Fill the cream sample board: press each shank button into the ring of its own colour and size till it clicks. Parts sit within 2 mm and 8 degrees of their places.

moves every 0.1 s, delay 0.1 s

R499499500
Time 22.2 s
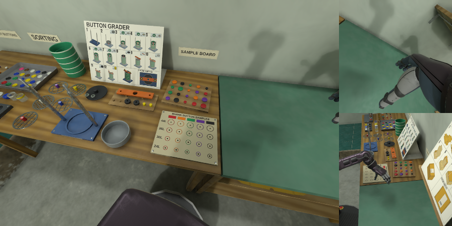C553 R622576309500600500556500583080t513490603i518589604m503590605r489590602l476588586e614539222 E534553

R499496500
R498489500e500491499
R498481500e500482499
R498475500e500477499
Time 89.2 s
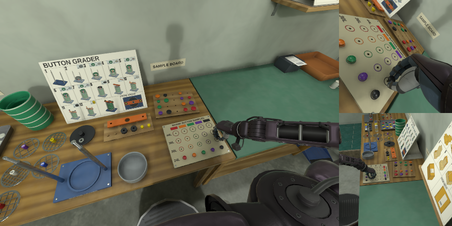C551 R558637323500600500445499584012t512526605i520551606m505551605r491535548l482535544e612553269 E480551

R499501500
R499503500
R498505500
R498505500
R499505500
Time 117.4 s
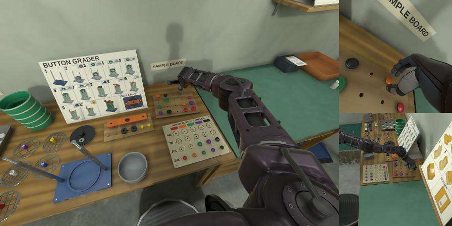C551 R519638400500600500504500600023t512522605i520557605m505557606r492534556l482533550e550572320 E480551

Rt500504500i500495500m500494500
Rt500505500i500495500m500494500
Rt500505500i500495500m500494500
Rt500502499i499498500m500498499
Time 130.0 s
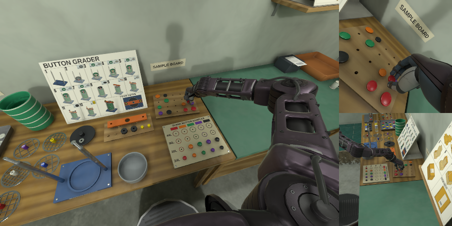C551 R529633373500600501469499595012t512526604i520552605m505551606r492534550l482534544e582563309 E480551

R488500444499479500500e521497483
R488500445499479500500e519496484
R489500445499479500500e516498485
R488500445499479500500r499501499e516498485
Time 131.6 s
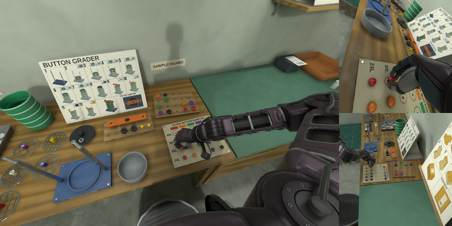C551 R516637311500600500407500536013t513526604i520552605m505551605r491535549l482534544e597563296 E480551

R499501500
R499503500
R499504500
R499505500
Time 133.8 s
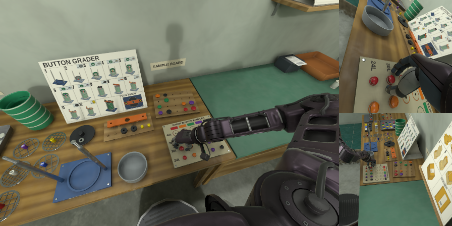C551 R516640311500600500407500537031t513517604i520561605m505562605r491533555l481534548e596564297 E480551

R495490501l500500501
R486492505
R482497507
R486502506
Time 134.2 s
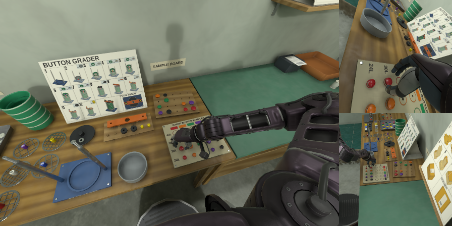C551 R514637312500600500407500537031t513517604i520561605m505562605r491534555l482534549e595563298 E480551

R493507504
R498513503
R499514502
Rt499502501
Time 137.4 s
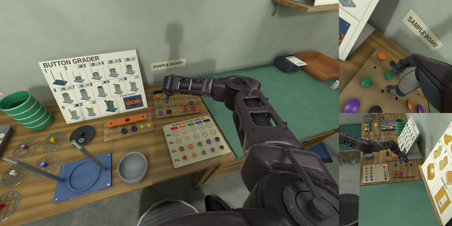C551 R499633384499600500503500600031t512518605i520561605m505562605r491534555l482534549e548570321 E480551

R494506531501517499500
R495508520501512500500
R498505509501507500500
R500502503
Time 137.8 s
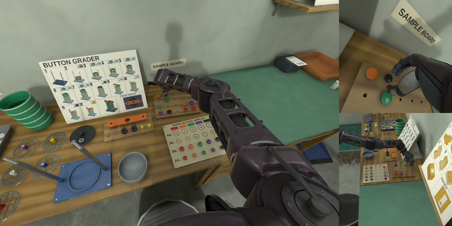C551 R497636394500600500522501598031t512518605i520561605m505562605r491534555l482534549e534573321 E480551

hold
R499500499
hold
hold
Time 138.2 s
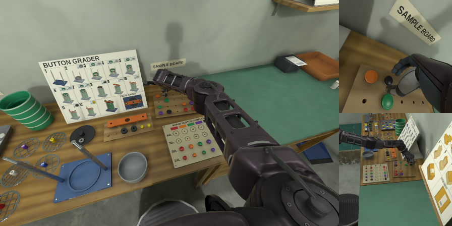C551 R497636396500600500525500597031t512518605i520561605m505562605r491534555l482534549e531573320 E480551

R500506499t500505500i500496500m500496500l501499501
R500513499
R500512499t500505500i500496500m500496500
Rt500505500i500496500m500496500
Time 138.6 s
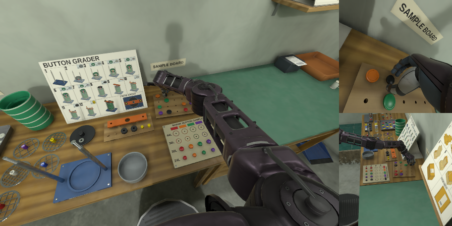C551 R497640396500600500525500597023t512522605i520558605m505558605r491533555l482533550e529575320 E480551

Rt501505500i500496500m500496500
Rt501505500i500496500m500496500
Rt501501499m500496500
Rt501504499i500499500m500499500
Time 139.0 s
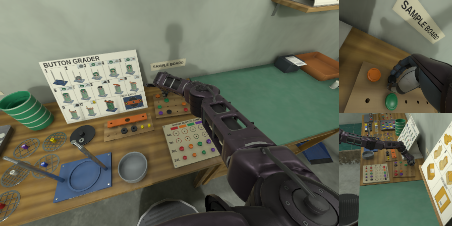C551 R497640396500600500525500597019t512523605i520554605m505555605r491533555l482533550e529575320 E480551

Rt501509498i500497499m500498499r500501499l500500499
R500498499t501511498r500500497l500500498
R500492499m500497499
R502486497500499499500i499496499l501500498
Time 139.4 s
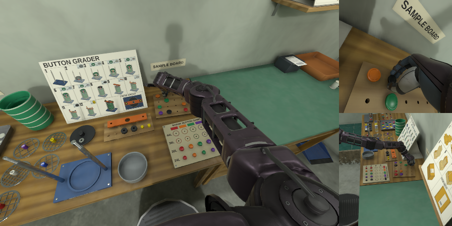C551 R497640396500600500525500597017t512525605i520554605m505555605r491534554l482533548e530575320 E480551

R506483492500497500500t501507498m500496498r500500498l501500498
R516484482500494500500r500500498e547486505
R529488470500490500500r500500498l500500498e567485500
R538493459500487500500e576487493
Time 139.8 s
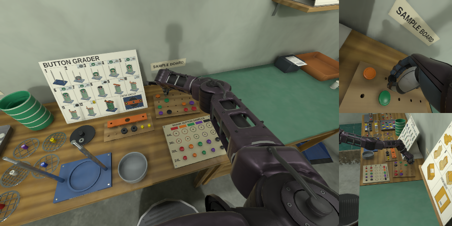C551 R499634393500600500521500598017t512525605i520554605m505555605r492533552l483533546e540572321 E480551

R541496455499486500500r500501498l500501498
R540498455499486500500
R539499456499486500500
R540500456499485500500
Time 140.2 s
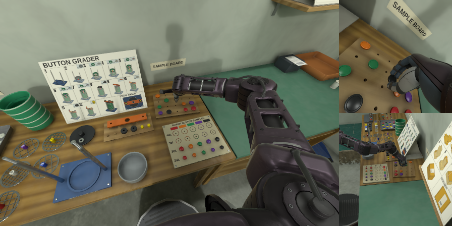C551 R514632377500600501503499600017t512524605i520554605m505554605r492534550l482534544e567567317 E480551

R540500456499485500500
R540500455499485500500t500508498m500497499r500501499l500501499
R540500455500485500500e547486461
R540500456500485500500
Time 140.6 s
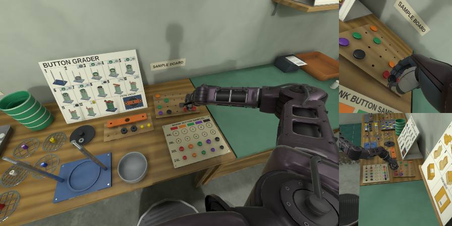C551 R531632359500600500481500598017t512525605i520554605m505555605r492535549l482534544e592563301 E480551

R541500457500486500500
R541503456499486500500
R540507457499486500500
R533510464499488500500
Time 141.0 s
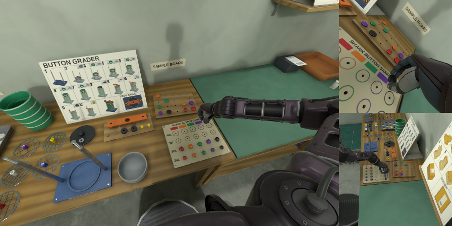C551 R546633344500600501465499594017t512525604i520554605m505555605r492535548l482535543e604559287 E480551

R522511475500492500500
R511509487500495500500
hold
hold
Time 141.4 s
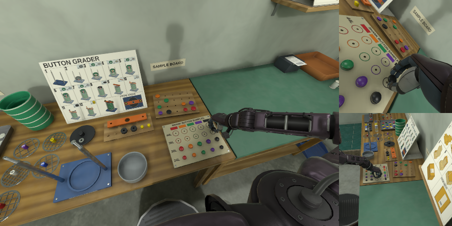C551 R556637333500600501453499588017t512525604i520554605m505555605r492535548l482535543e609556277 E480551

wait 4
R499500500
hold
R499500500
hold
R499500500
hold
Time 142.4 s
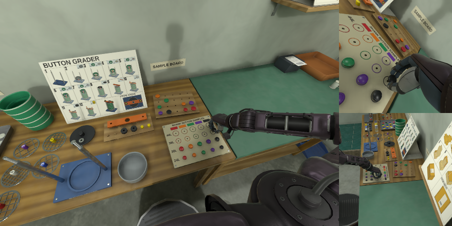C551 R556637333500600500453499588017t512525604i520554605m505555605r492535548l482535543e609556277 E480551

hold
R498500498
R498501498
R498502498t502508498r500501500
R499503500
R499504500
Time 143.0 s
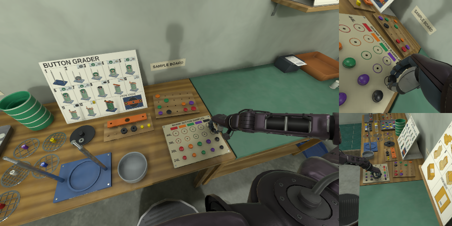C551 R555638333500600500453500588017t512525604i520554605m505555605r492535548l482535543e609556277 E480551

R499505500
R499505499t501505499m500498500l500500501
R499504500r500499501l500499501
Rt500505499
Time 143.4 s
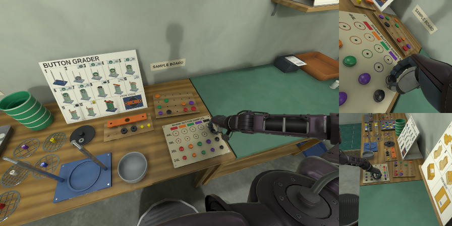C551 R555640333500600500453500588017t513524605i520554605m505555605r492536548l482535544e609557278 E480551

Ri500497499m500497499l500499501
R499500499
hold
hold
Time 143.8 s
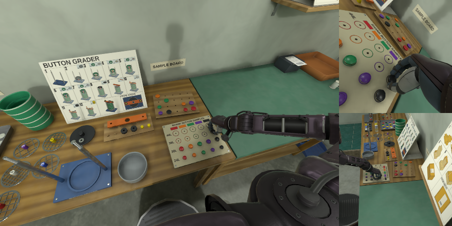C551 R555640333500600500453499588017t512524605i520554605m506555605r492535549l482534545e609557278 E480551

Rt501504499m500498499
Rt500501500i500499500m500499500
Rt500499500i500501500m500501500
Rt500497500i500504500m500503500
Rt500495500i500506500m500505500
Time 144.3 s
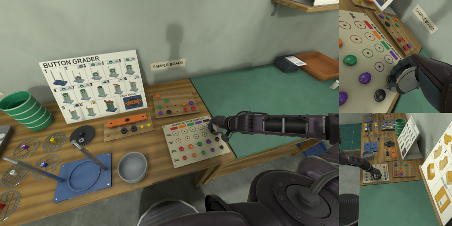C551 R555640333500600500453499588019t512523605i520555605m506555605r492535549l482534545e609557278 E480551

Rt501494500i500506500m500507500r500500502l500500501
Rm500504500
R499499500t500498500l500500501
Rr500500502l500500501
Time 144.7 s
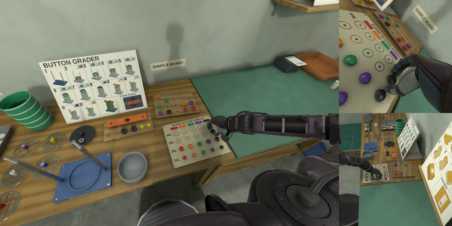C551 R555640333500600500453500588031t513517605i520561605m506561605r492535551l481534546e609557278 E480551

R499494500l500500501
R498490501
R496490510r500500502l501500501
R493495518l501500501
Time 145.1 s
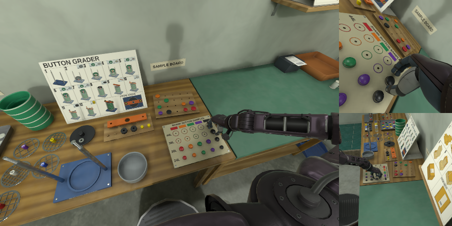C551 R555638333500600500453499588031t512517605i520561605m506561605r492535553l481534547e609556277 E480551

R493500517l500500501
R495505511r500500501l500500501
R499511504l500500501
R501515502r500499501l501499502
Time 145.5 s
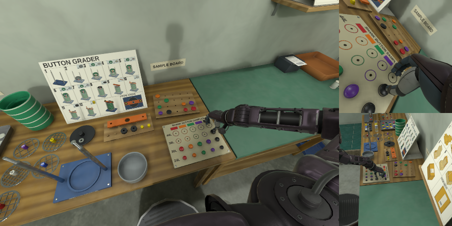C551 R553638339500600500453499588032t512516605i520561605m506561605r492535554l482534548e607558281 E480551

R502516500
R502513500t501502500l500500501
R502502501l500500501
R501492501t503501501
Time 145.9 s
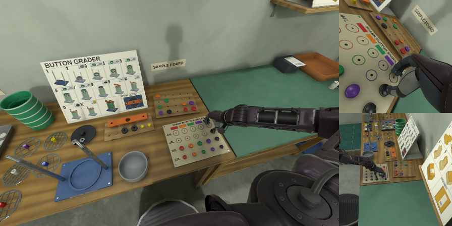C551 R553639340500600499453501588030t511518604i520561605m506561605r492534555l482533550e607558283 E480551

R500489501
R498491498501500500500t501500500
Rt500499500
Rt499499500
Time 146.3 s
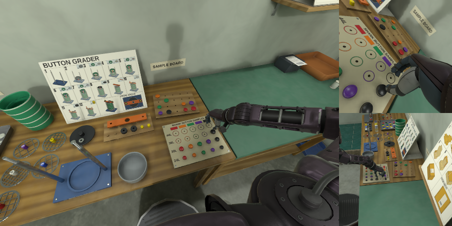C551 R553636339500600500453500588030t513518605i520561605m506561605r492534555l482533550e608557281 E480551

hold
R494498502
R485496505
R470494510500499500500
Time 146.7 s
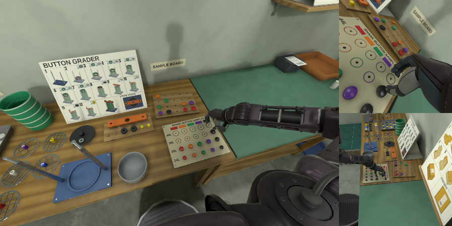C551 R551635340500600500453500588031t513517605i520561605m506561605r492534555l482533550e607558282 E480551

R456494516500498500500
R446495519500498500500e473510539
R443498520500498500500e467509542
R443499520501498500500
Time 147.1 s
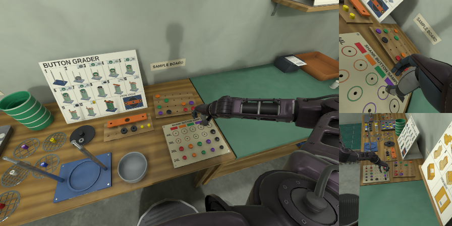C551 R535633345500600500451500587031t513517605i520561605m506561605r492534555l482533550e601561291 E480551

R442499520500497500500
R443499520
R443499520500498500500
R443501519501498500500
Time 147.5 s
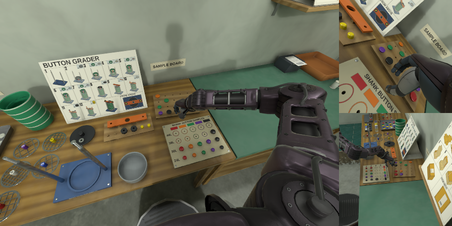C551 R511634354500600499448501586031t513517605i520561605m506561605r492534555l482533550e581566310 E480551

R443502519501497500500e449508526
R452505516e457505519
R468507511
R484507505
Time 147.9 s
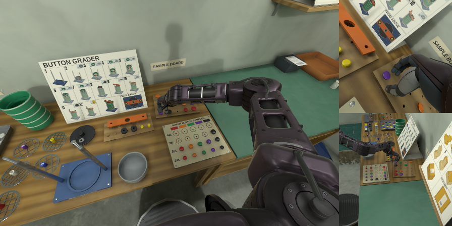C551 R493635361500600499446501584031t513517605i520561605m506561605r492534555l482533550e567568317 E480551

hold
R499501499
hold
hold
hold
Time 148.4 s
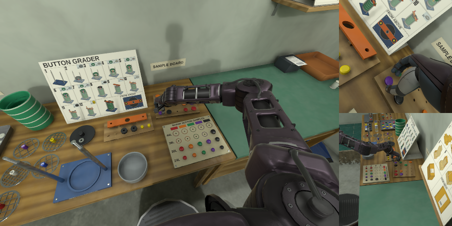C551 R491637362500600500446500584031t513517605i520561605m506561605r492534555l482533550e562569318 E480551

hold
hold
R500499498
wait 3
R500506499t500506500i500495500m500495500
R500513499
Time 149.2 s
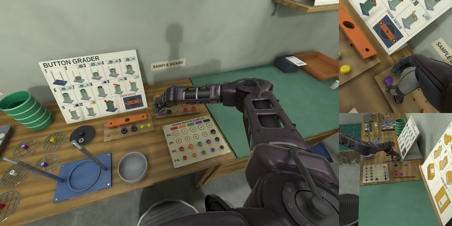C551 R491637361500600500446500584031t513517605i520561605m506561605r492534555l482533550e563570318 E480551

R500511499m500495500
R499505499t500505500i499495500m500495500
Rt500505500i500495500m500495500
Ri500495500m500495500
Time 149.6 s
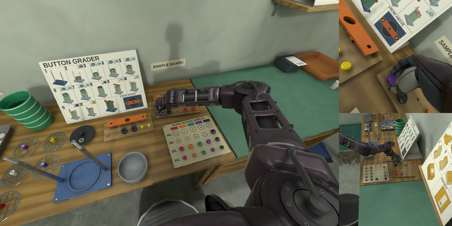C551 R491640362500600500446500584020t512522605i520555605m506555605r492534555l482533550e562571318 E480551

Rt500503499i500499500m500499500
Rt501508498i499498499m500498499r500500499l500500499
Rt501510497i499497499m500497498r500500497l500500498
R500498499t501511498i499496499l501500498
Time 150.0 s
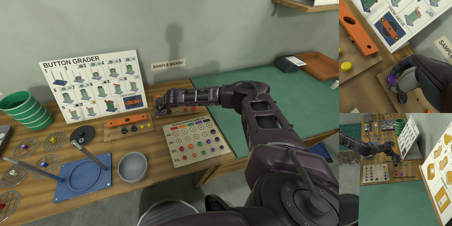C551 R491640362500600500446500584018t512523605i520554606m506554606r492534555l482533550e562571318 E480551

R500492499t501510498m499496499l501500498
R503487498i499495499r500500498l501500498
R508484494500499500500r500500498l500500498
R520485487
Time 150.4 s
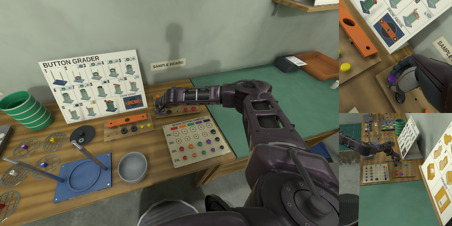C551 R492638361500600500446500584017t513525605i520554606m505554606r492534552l483533548e563570317 E480551

R534488479500498500500r500500498l500500498
R545492473
R550496470500498500500e550488473
R550499470500498500500
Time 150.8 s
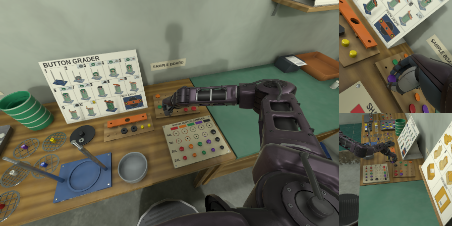C551 R506633353500600500445500583016t513524605i520554606m505554606r492534550l482533545e581566310 E480551

R549500470500498500500t500508498r499501499l500501499
R549500470
R549500470500498500500
R550503470
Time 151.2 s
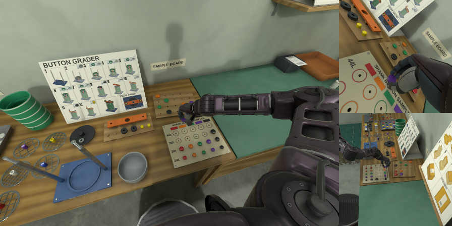C551 R525633342500600501443499582016t512524605i520554606m505554606r491534549l482534544e598562295 E480551

R549507471499498499500
R541510475
R527510483499499500500
R513509491
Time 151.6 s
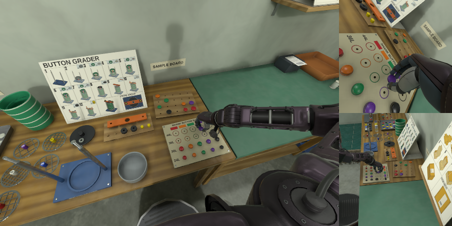C551 R543635331500600500441500581016t512524605i520554606m505554606r491534549l482534544e607558282 E480551

hold
hold
hold
hold
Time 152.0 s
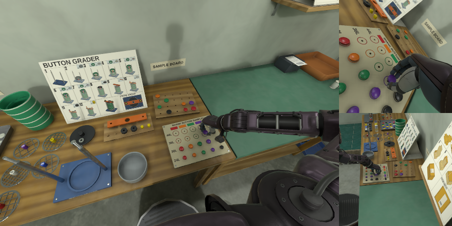C551 R545637330500600500441500580016t512524605i520554606m505554606r491534549l482534544e607558281 E480551

hold
hold
R499500501
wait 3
R499501499
R498503499
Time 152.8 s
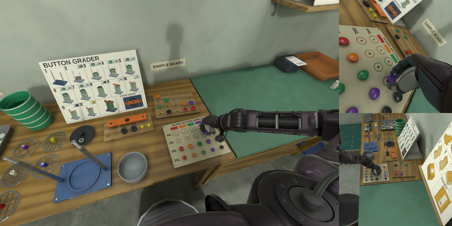C551 R545637330500600500441500580016t512524605i520554606m505554606r491534549l482534544e607558281 E480551

R499504499
R499505499
R499505500
R499505500
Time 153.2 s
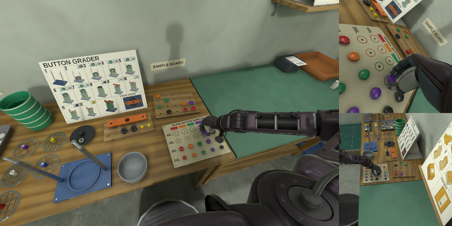C551 R545639330500600500441500580016t512524605i520554606m505554606r491534549l482534544e607559282 E480551

R499503500
hold
hold
Rt499506499i500496499r500501500
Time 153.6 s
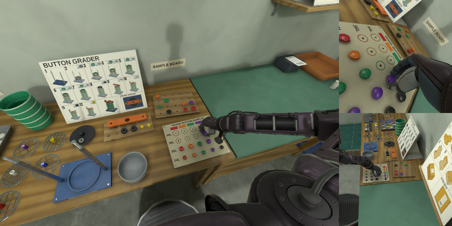C551 R545640330500600500441500580017t512524605i520554606m505553606r491534549l482534544e606559282 E480551

Rt500502500i500499500m500499500
Rt500499500i500501500m500501500r500499500
Rt501497500i500504500m500504500r500499500
Rt500495500i500506500m500506500
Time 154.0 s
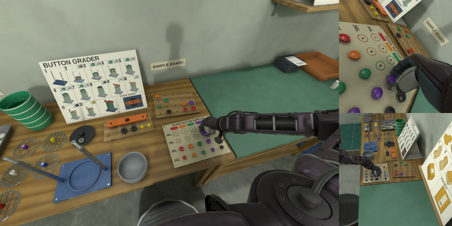C551 R545640330500600500441500580019t512522605i520554606m505554606r492534549l482534544e606559282 E480551

Rt501493499i500507499m500508499r500500503l500499503
Rt500496500i500505500m500505500
Ri500502500r500499503
R499499499t500501500r500499503
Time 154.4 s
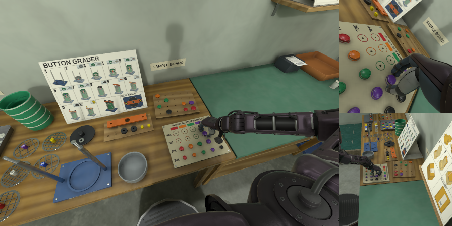C551 R545640330500600500441500580031t512517605i520561605m505561605r492534551l482533546e606559282 E480551

R499495499l500500501
R498490501
R494491508r500500501l501500501
R490494515m501500500r500500501l501500501
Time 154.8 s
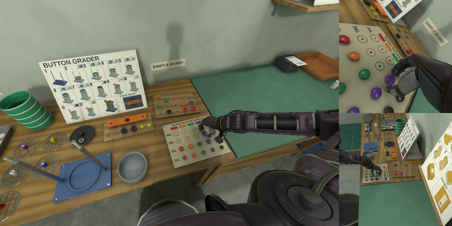C551 R545638330500600500441500580031t512517605i520561606m505562606r492533554l482533548e607558282 E480551

R490500515l501500501
R494505509r500501501l500500502
R498511504
R500515502r500501501
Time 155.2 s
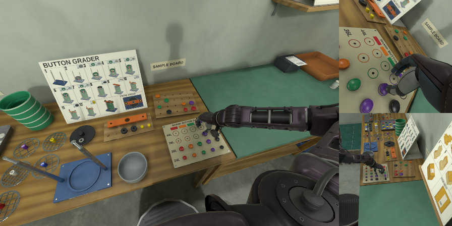C551 R542638335500600500441500580031t513518605i520561606m506561606r492533555l482533549e605560285 E480551

R501514501
R502512501
R502502501
R501491500501500500500t502502501
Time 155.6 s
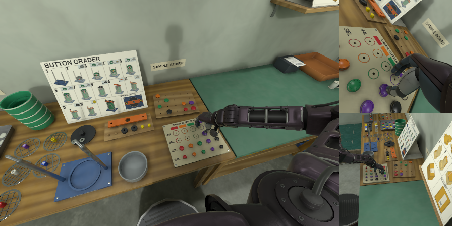C551 R542639337500600499440501580032t511516604i520561606m506561606r492534555l482533550e604560288 E480551

R500489499
R498491498
hold
hold
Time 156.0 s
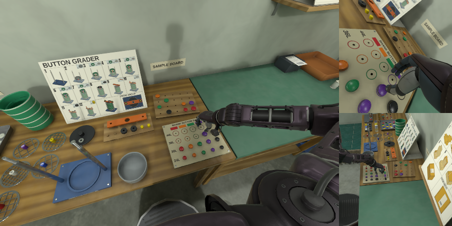C551 R542636335500600500440500580030t513518605i520561606m506561606r492534556l482533550e605559285 E480551

hold
R491497506500501500500
R480495513500502500500
R467494522500504500500e479505530
